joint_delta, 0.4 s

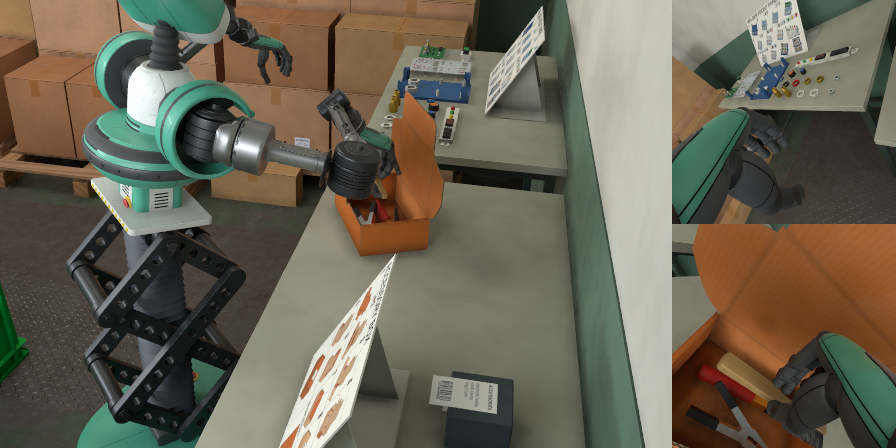R joints 81 43 -81 114 38 -94 86, 519 -137 151, 5 -7 -100, 94 -33 7, 12, tips 15 25 124, 21 52 126, 4 53 125, -12 50 120, -28 89 109. L joints 24 56 7 128 50 -89 29, 480 317 275, 18 0 -98, -98 -3 -18, 47, tips 15 -16 124, 21 -78 125, 4 -78 125, -12 -78 122, -28 -80 109. Torso joints 249. Base. Camera -510 -1560 993, 47 73 -49, 85 -53 2

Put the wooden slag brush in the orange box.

R435485443441418582535488t503532488i498480490m500492496r500500500l501500500 L500500502500502499500499t500500500i500500501m500500500r500500500l500500500 T499 B500500500
